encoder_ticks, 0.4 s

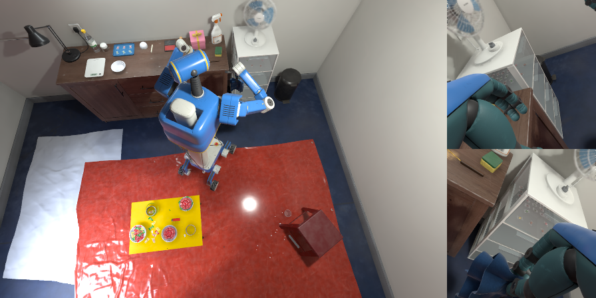R joints 44 42 -35 128 46 -104 56, 477 -93 530, -13 -3 -99, 97 18 -14, 0, tips 12 34 125, 21 47 125, 3 50 126. L joints 18 39 9 122 66 -98 5, 486 248 542, -10 -18 -98, -87 50 0, 52, tips 15 -13 124, 21 -80 125, 4 -80 125. Torso joints 608. Base. Camera -550 -461 1821, 32 15 -94, 43 -90 0
2551,2528,1645,3508,2570,862,2687,0,12,34,125,21,47,125,3,50,126,2252,2496,2149,3431,2795,932,2108,52,15,-13,124,21,-80,125,4,-80,125,608,0,0,2048

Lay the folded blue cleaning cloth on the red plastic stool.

2537,2543,1659,3515,2577,872,2679,0,20,75,104,18,23,111,5,36,118,2262,2493,2136,3441,2786,928,2123,52,15,-13,124,21,-80,126,4,-80,125,608,16,-63,1954
